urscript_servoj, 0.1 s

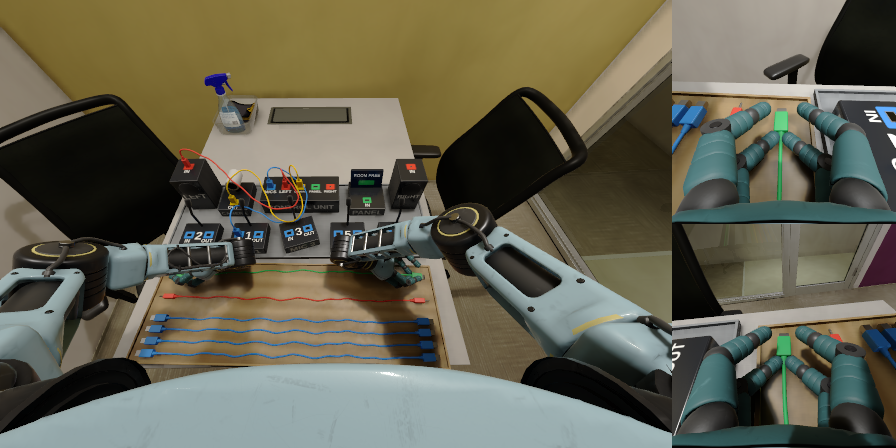R joints 63 0 -128 60 -108 109 83, 370 -219 36, -12 -90 -42, -99 13 0, 24, tips 19 -20 131, 19 20 131, -19 9 129, -19 -9 129. L joints 54 42 -109 81 32 -105 -114, 378 444 36, -4 91 -42, 100 4 -1, 26, tips 19 21 131, 19 -21 131, -19 -12 131, -19 5 129. Torso joints 749. Base. Head 0 57. Camera 124 1 685, 54 0 -84, 0 -100 0
servoj([1.1026, 0.0082, -2.2411, 1.0536, -1.8923, 1.9108, 1.4543]) # right
rq_move(201) # right
set_thumb([0.019, -0.020, 0.131]) # right
set_index([0.019, 0.020, 0.131]) # right
set_middle([-0.019, 0.009, 0.129]) # right
set_ring([-0.019, -0.009, 0.129]) # right
servoj([0.9443, 0.7402, -1.9011, 1.4201, 0.5582, -1.8321, -1.9884]) # left
rq_move(195) # left
set_thumb([0.019, 0.021, 0.131]) # left
set_index([0.019, -0.021, 0.131]) # left
set_middle([-0.019, -0.012, 0.131]) # left
set_ring([-0.019, 0.005, 0.129]) # left
set_torso([0.749])
set_base([0.000, 0.000, 0.0000])
set_head([-0.0016, 1.0000])

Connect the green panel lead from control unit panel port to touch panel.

rq_move(196) # right
set_thumb([0.019, -0.021, 0.131]) # right
set_index([0.019, 0.021, 0.132]) # right
set_middle([-0.019, -0.006, 0.121]) # right
set_ring([-0.019, 0.005, 0.122]) # right
rq_move(196) # left
set_middle([-0.019, 0.005, 0.122]) # left
set_ring([-0.019, -0.016, 0.115]) # left
set_base([0.000, 0.000, -0.0001])
